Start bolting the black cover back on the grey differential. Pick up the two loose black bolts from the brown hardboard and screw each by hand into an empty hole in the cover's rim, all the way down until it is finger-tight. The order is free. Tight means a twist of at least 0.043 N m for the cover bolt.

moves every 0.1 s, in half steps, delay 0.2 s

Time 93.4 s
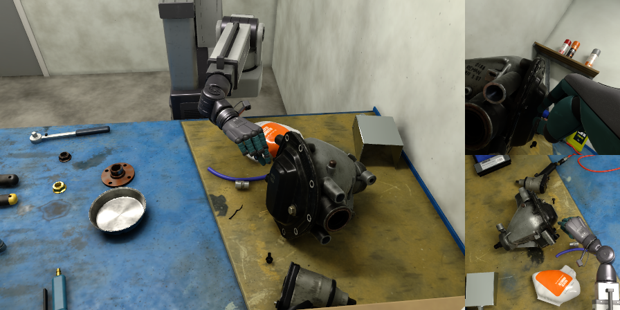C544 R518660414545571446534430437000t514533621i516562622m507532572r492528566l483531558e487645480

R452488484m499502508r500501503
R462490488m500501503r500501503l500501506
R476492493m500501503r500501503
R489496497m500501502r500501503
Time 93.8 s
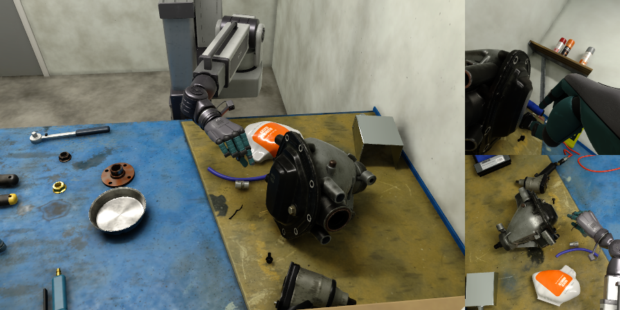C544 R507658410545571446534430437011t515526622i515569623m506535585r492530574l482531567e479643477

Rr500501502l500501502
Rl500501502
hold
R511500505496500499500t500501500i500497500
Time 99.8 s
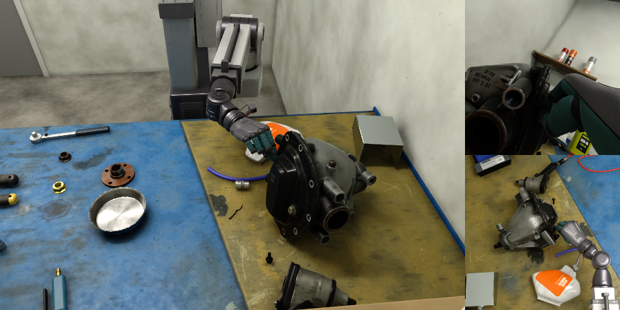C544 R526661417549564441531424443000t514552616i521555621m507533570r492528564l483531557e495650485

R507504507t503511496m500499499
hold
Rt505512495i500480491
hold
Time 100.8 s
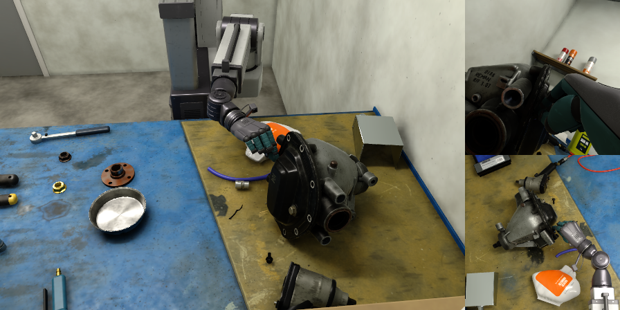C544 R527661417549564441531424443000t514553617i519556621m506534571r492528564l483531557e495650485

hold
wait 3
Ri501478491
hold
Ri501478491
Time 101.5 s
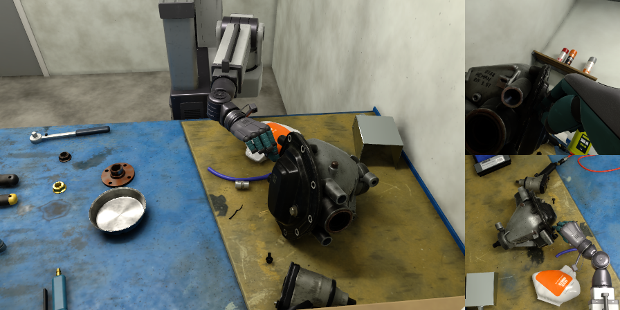C544 R527661417549564441531424443000t512553617i519557621m506534571r492528564l483531557e495650485

Rt505507498i500484495m501499499r500501499l501500501
Rt506506499i501488496m501499501r500501500l500500502
R504500501t506503500i500493498m501499503r499501502
R500498500t506493502i500503501m501500505r499501506l500500508
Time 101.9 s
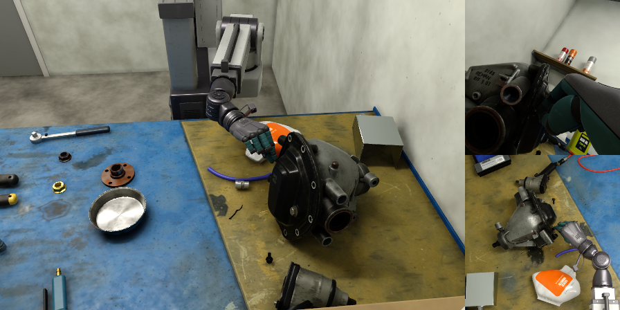C544 R526662417548564441532424443000t509548619i517553620m506534571r492529564l483531557e495650485

R497498500t504483502i498512502m500501509l500500508
R494498500t504482502i498514502m500501509r500502510l500501510
Rl500501507
R499498499t501494501i499504501m500502507r500501505l500501506
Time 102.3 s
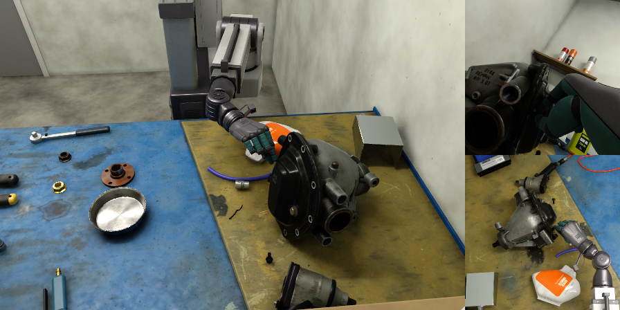C544 R525661417549564441532424443000t514535621i516562622m506534579r492530573l482531565e494650485

R500498500m500502507l500501502
Rt501500501i500499500l500501502
Rt501501500i500499500
hold
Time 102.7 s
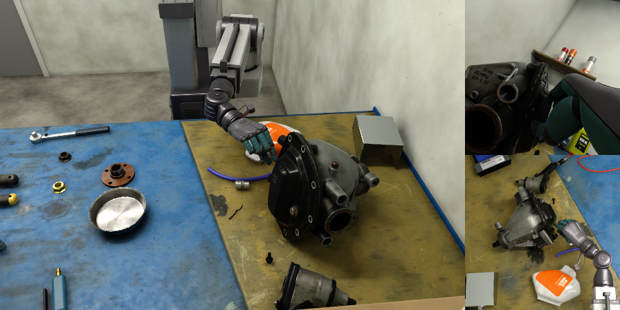C544 R525661417548564441532424443007t515529622i516566623m506536587r492531578l482532570e494650485

hold
R504500501490502499500
R506502503477504498500
R507504504470504496500
R507504504470504496500
R509506503470504496500
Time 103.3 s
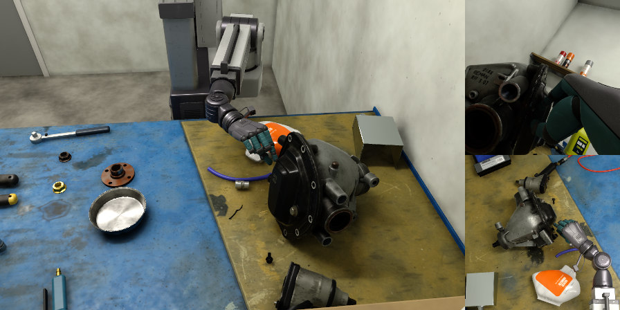C544 R525661417548558434530418451006t515530622i516566623m506536587r492531578l482532570e495655486

R509506503470504496500
R509504503479504496500
R509500503490502499500
R507500501
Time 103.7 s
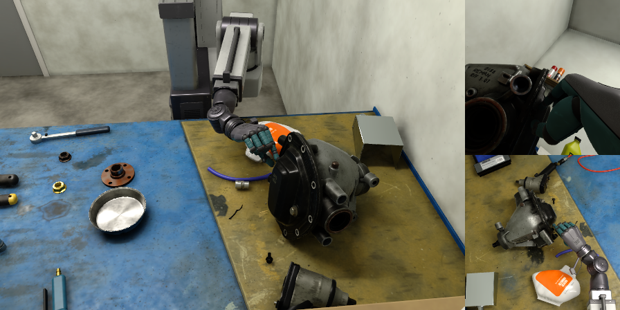C544 R527662417547541422527409468006t515530622i516566623m506536587r492531578l482532570e497663487

R506500503
hold
hold
hold
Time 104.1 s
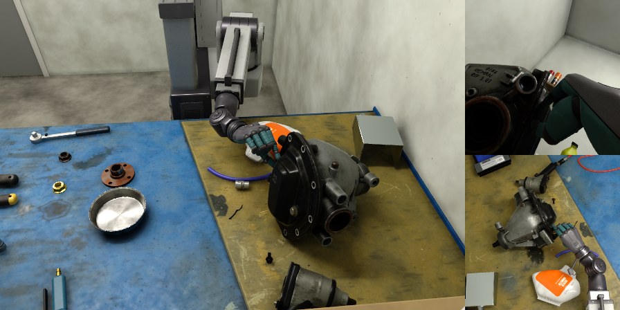C544 R527662417547539421526408470006t515530622i516566623m506536587r492531578l482532570e497664488

hold
R504500501501498499500
R504500501501496499500
R504500501501496499500
R504498501500496500500
hold
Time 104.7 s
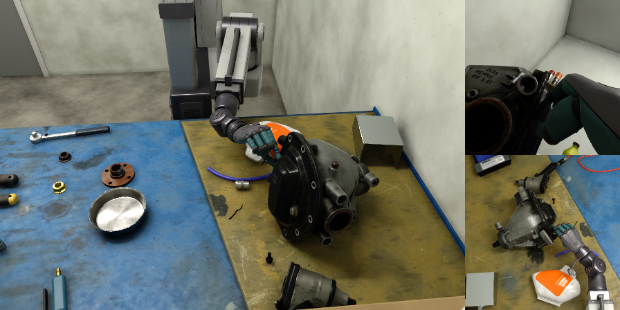C544 R528662417549540422526408469006t515530622i516566623m506536587r492531578l482532570e497664487

hold
Rt500501500i500499500
Rt500505500i500495499
hold
Rt500505500
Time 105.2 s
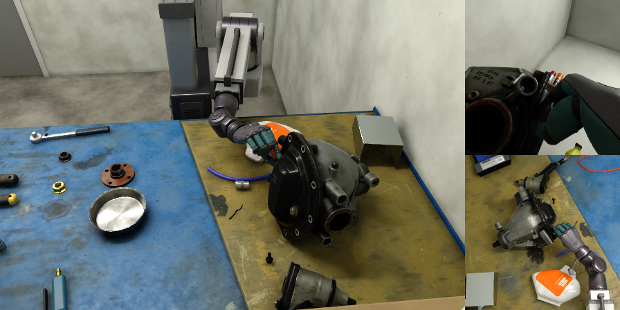C544 R528662417550540423526408470006t515530622i516565623m506536587r492531578l482532570e497664487

Rt500502500i500502500
Rt500499500
Rt500501499i499507501
Rt500506498i500501500m500499499r500500499l501500500
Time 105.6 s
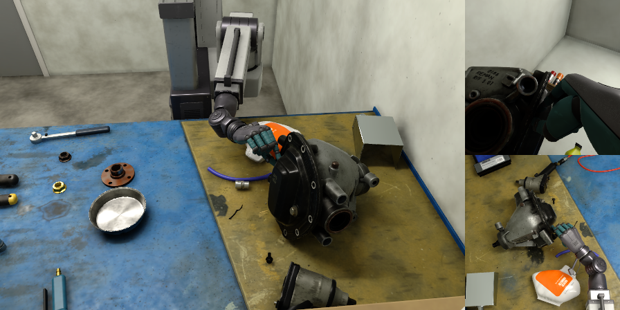C544 R528662417550540423526408470001t515533622i516563622m506537587r492531578l482532570e497664487

Rt501511496i501494499m500498496r500499496l501499497
Rt502516494i502487497l501499496
Rm500498496r500499496l502499496
Rm500498496r500499496l502499496
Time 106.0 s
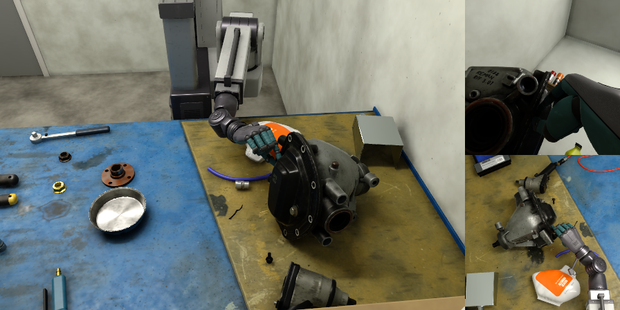C544 R528662417550540423526408470000t515536621i516560621m506535584r492531576l482532568e497664487

Rm500498496r500499496l501500496
Ri501494499m500499496r500499496l501499496
Rm500499496r500499496l501499496
Rm501499496r500499496l501500496
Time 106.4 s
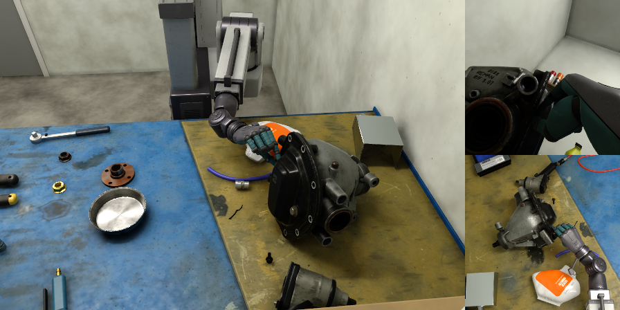C544 R528662417550540423526408470000t515536621i516559621m506533579r492530572l483531563e497664487

Rm501499496r500499496
Rm500499496r500499496
Rm500500496r500500496l500500498
hold
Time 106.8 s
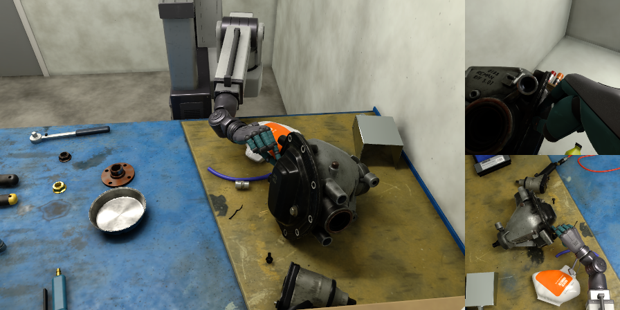C544 R528662417550540423526408470000t515536621i517559622m507532573r492528567l484531558e497664487

Rm500501498r500500497
Rm500501498r500500497
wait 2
R504498501509500503500
R504496501516502504500
R506494500520504505500
R506494500521504507500
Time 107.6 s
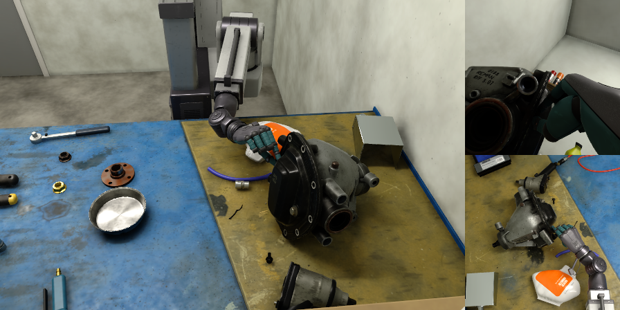C544 R528662417549543424527410466000t515536621i517560622m507533570r492528564l483531556e497661487

R506494500523504508500
R506494500521506507500
R504496501514504503500
hold
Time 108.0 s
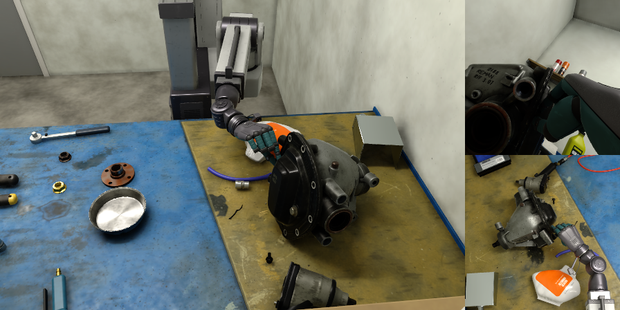C544 R528662417545556431530417452000t514536621i517560622m507533570r492528564l483531556e499654488

R501496501501500501500
Rt503513495i500495498
Rt504514495i501494498
hold
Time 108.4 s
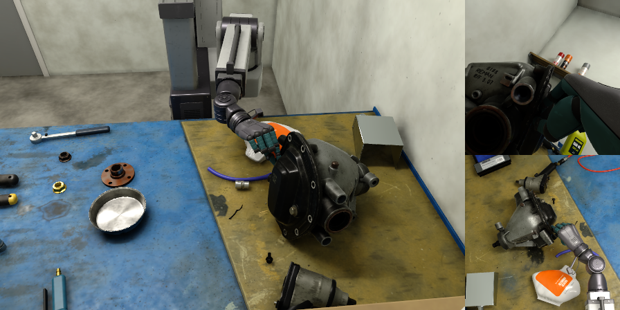C544 R528662417543560433530420448000t514536621i517559622m507533570r492528564l483531556e499653488

hold
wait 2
R504498501
R504498501507500501500t504517493i501492498
R504496501514502505500t504518492i501491497
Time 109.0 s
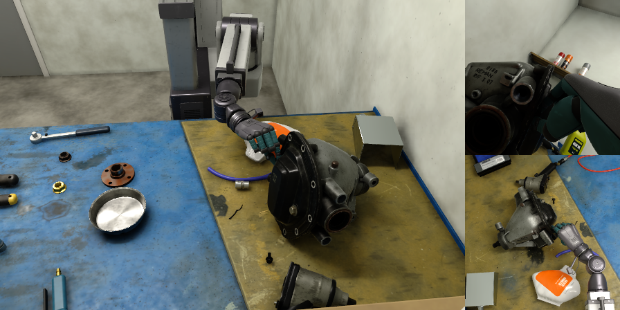C544 R528662417543560433530420448000t515536622i517559621m507533570r492528564l483531556e499653488

R506496500519504507500i501490497
R506496500517504505500
R504496501511502503500
Ri501492498
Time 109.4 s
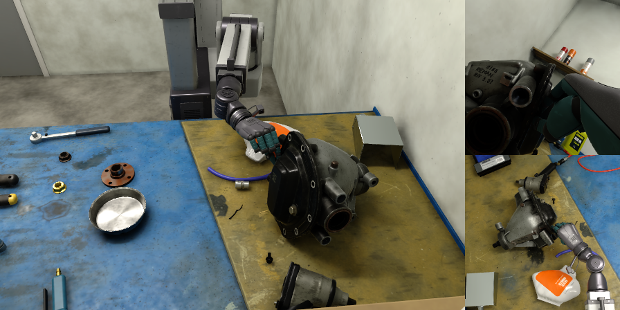C544 R528662417540567438531426440000t515536621i517558621m507533570r492528564l483531556e500648488

hold
hold
hold
hold
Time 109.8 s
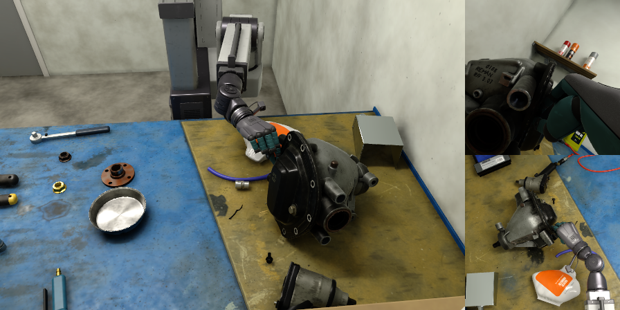C544 R528662417540570440531428438000t514536621i516558621m507533570r492528564l483531556e500648488

hold
R503498500t503510497i501496499r500500499
R501500501t500501500i500501500r500500501
Rt500501500i500499500r499500500
R503500500497500500500i500499500r500500499
R501500501487496496500r500500499
R501500504476494493500
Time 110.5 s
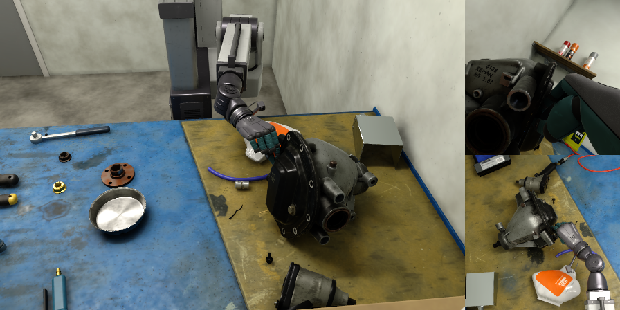C544 R528662417540569440531428438000t514534622i516558621m507533570r492528565l483530556e500648488

R500500506470492491500
R499502504469492489500t501504499
R499502504467492491500t501505498
R497502503467492491500t501506498
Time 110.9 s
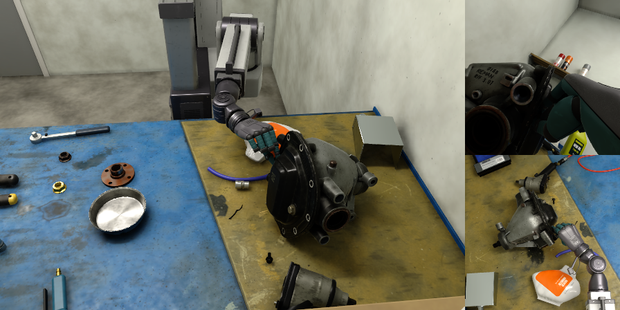C544 R528662418547554430530416454000t514533622i516558622m507533570r493528565l483530556e497656488

R497502503467492491500t501506498i500499499
R497502503470492491500t501507498
R500502503480494492500i500498499
Rt500505498i499508501m499503516r499503513l499501512
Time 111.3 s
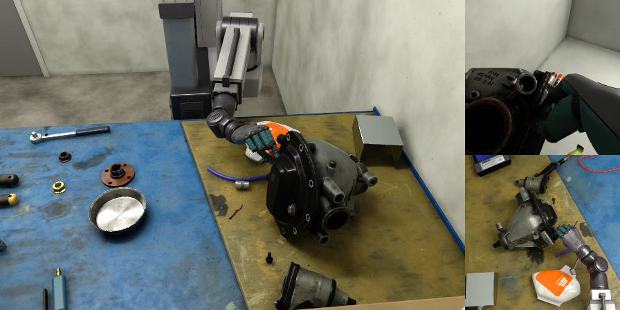C544 R527662418553534423526406476000t515534622i516559621m507533570r493528565l483530556e495666485

Rt500509497i500502501m499503515r499503511l499502513
Rt501515495i501494499m500501507r499501505l500501507
Rt502521491i502484495m500499496r500499496l501500498
R501498504t502519492i502488496m500498496r500499496
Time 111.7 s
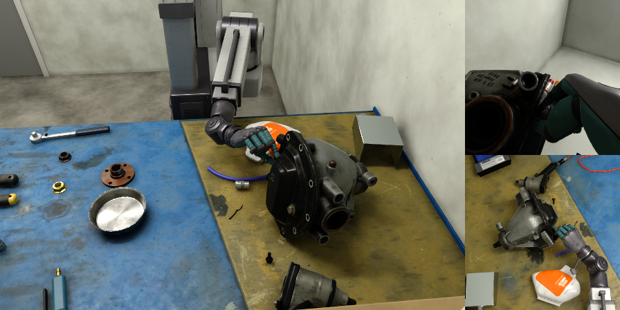C544 R527662418555531422524405480000t515535622i516560622m506535584r492531575l482532567e495668485

Rt502519492m500499496r500499496l501500496
R501498504t502522491i502487496m500499496r500499496l501500496
Ri502486495m500499496r500499496
Rt503522490m500499496r500499496l501500497
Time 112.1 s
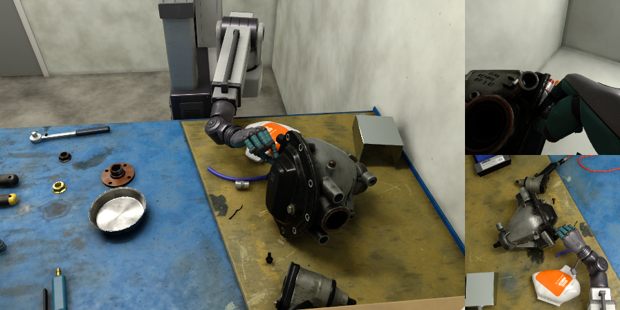C544 R527663418555531422524405479000t515536621i516559621m506533578r492529570l483531561e494668485

Ri503485495m500499496r500499496l500500497
Rm500499496r500500496
Rm500500497
hold
Rm500501498r500501498
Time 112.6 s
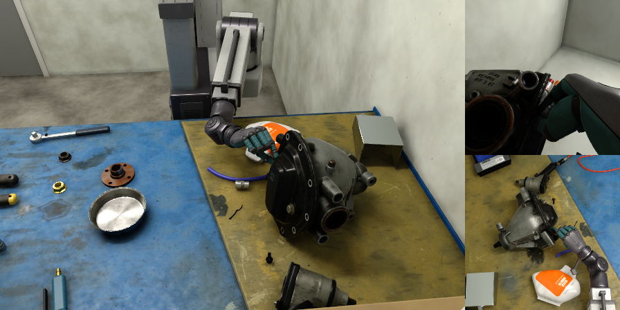C544 R527663418555531422524405479000t515537621i517559621m507532572r492528566l483531557e494668485

hold
hold
R504496501509502503500
R504494499519504507500
R504494499523506508500
